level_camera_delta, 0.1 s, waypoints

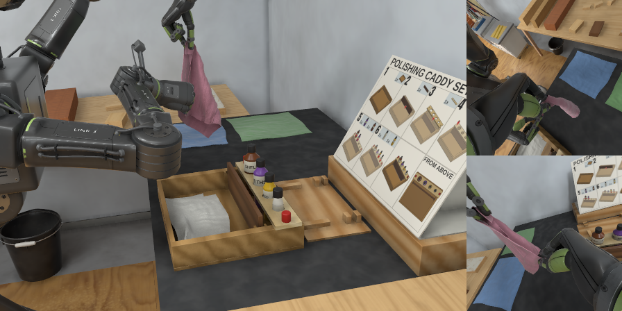R -153 363 1278, 1 54 84, 100 1 -2, 0, tips 13 39 125, 20 48 125, 6 45 63, -10 43 56, -22 42 51. L -140 232 1368, 26 97 6, 92 -23 -31, 0, tips 13 -38 125, 17 -52 126, 6 -45 63, -10 -43 56, -22 -42 51. Base. Camera 591, -2 39 92, 100 5 0

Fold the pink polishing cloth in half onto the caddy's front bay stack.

R500500501500500500501t504514495i500489495m500500500r500500500l501499501 L500499500t502486495i502513495m500500500r500500500l501501502 B500501500
